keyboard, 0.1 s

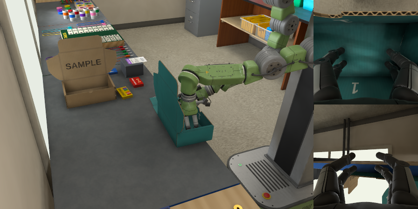R 129 807 1245, -88 48 -7, 9 3 -100, 48, tips 19 -32 147, 18 32 147, -18 31 146, -18 -32 147. L 129 757 979, -1 100 0, 29 1 -96, 99, tips 18 57 147, 18 -58 147, -18 -58 146, -18 59 146. Base. Camera 1534, 0 55 84, 100 0 0

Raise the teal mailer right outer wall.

R> a2 r11 w3 i2 q2 L> x2
